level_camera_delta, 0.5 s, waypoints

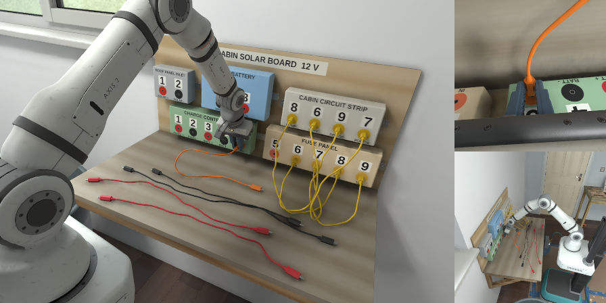R 64 480 928, 18 91 37, -90 0 44, 15. Camera 547, 3 48 88, 100 -6 0

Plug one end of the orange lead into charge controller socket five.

R510501523501499500485
